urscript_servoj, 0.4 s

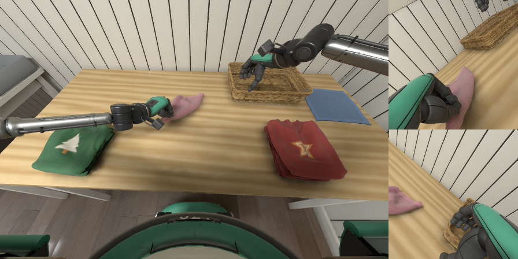R joints 98 64 -94 106 71 -48 40, 571 -207 190, 7 16 -98, 97 20 10, 57, tips 15 11 125, 21 82 125, 4 83 125, -13 84 122, -28 85 109. L joints 86 62 -107 121 12 -33 82, 500 104 76, 27 -24 -93, -86 38 -34, 0, tips 13 -44 125, 21 -49 125, 1 -52 127, -13 -47 122, -27 -49 110. Torso joints 258. Base. Head 0 49. Camera 124 0 500, 57 0 -82, 0 -100 0
servoj([1.7165, 1.1206, -1.6357, 1.8521, 1.2466, -0.8345, 0.6986]) # right
rq_move(104) # right
set_thumb([0.015, 0.011, 0.125]) # right
set_index([0.021, 0.082, 0.125]) # right
set_middle([0.004, 0.083, 0.125]) # right
set_ring([-0.013, 0.084, 0.122]) # right
set_little([-0.028, 0.085, 0.109]) # right
servoj([1.4972, 1.0746, -1.8658, 2.1103, 0.2083, -0.5724, 1.4266]) # left
rq_move(255) # left
set_thumb([0.013, -0.044, 0.125]) # left
set_index([0.021, -0.049, 0.125]) # left
set_middle([0.001, -0.052, 0.127]) # left
set_ring([-0.013, -0.047, 0.122]) # left
set_little([-0.027, -0.049, 0.110]) # left
set_torso([0.258])
set_base([0.000, 0.000, 0.0000])
set_head([-0.0009, 0.8493])

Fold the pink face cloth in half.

servoj([1.6966, 1.1561, -1.6391, 1.9052, 1.1850, -0.7739, 0.7199]) # right
rq_move(103) # right
set_middle([0.004, 0.082, 0.125]) # right
set_ring([-0.013, 0.083, 0.122]) # right
servoj([1.5323, 1.0743, -1.8746, 2.1368, 0.2177, -0.6174, 1.4467]) # left
set_thumb([0.020, -0.079, 0.105]) # left
set_index([0.019, -0.031, 0.116]) # left
set_middle([0.005, -0.038, 0.119]) # left
set_little([-0.027, -0.049, 0.109]) # left
set_base([0.000, 0.000, 0.0002])
set_head([-0.0009, 0.8478])
